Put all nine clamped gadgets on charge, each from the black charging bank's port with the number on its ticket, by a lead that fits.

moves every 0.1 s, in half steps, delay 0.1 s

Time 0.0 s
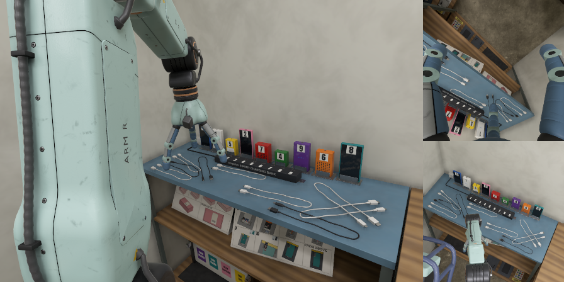C520 R482562400500600501411500545142t500418647i571541647m429541647e472473318

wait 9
R504498500t500501500i499500500m501500500
R527492494499508498500t500512500i490494500m510494500
R552484487499516498500
R573480479499520498500t500510499i491495499m509495499
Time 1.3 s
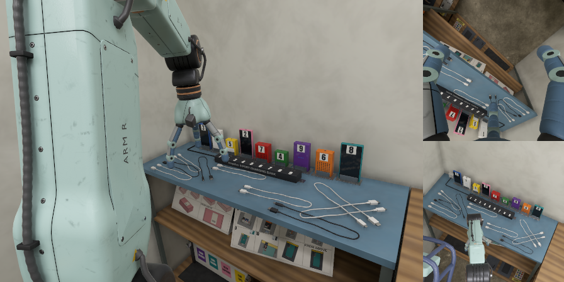C520 R486561399501600500412501548133t500426647i564537647m436537647e472473318

R585476475498524497500t500507499i491495499m509495499
R593474469498528497500t500506500i490494500m510495500
R597476464498528497500t500505500i490494500m510494500
R597478457497528495500t500506500i489494500m511494500
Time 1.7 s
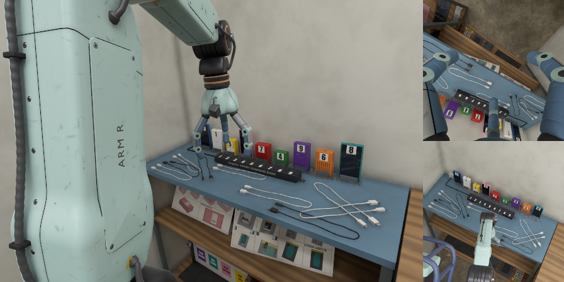C520 R505556393502600499423502564108t500436647i553530647m447531647e473473316

R596480451497530495500t500507500i490494500m510494500
R595482444497530495500t500508500i490494499m510494499
R590486440497530495500t500509500i490494495m510494495
R583490440497528495500t500509500i490494491m510494491
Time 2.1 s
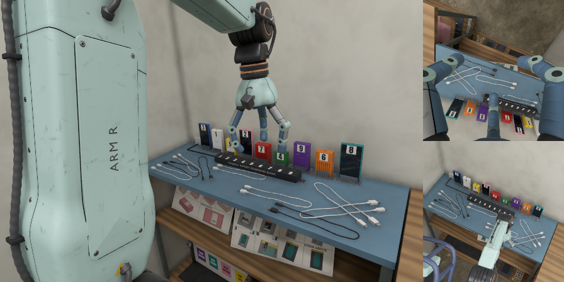C520 R525552382504600497439505579083t500444647i540523646m460523646e475473314

R572492441497526495500t500509500i488493488m512493488
R563494444498524497500t500512495i490494491m510494491
R550494454498520497500t500512491i490495495m510494495
R529498474t500512489i491495498m509495498
